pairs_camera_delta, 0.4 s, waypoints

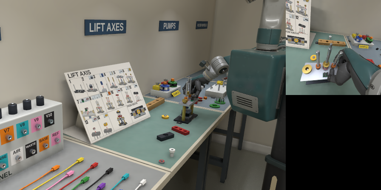R 237 13 1463, -33 95 2, -60 -22 77, 13, tips 18 27 106, 17 66 108, 7 44 74, -10 40 66, -22 39 59. Base. Camera 504, 5 -96 -27

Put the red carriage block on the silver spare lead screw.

position x=+5 y=-93 z=-27 grip=+1 thumb thumb_x=+0 thumb_y=+0 thumb_z=+0 index index_x=+0 index_y=+1 index_z=+0 middle middle_x=+0 middle_y=+0 middle_z=-1 ring ring_x=+0 ring_y=+0 ring_z=+0 little little_x=+0 little_y=+0 little_z=+0 | base forward=+0 left=+0 turn_left=+0.0
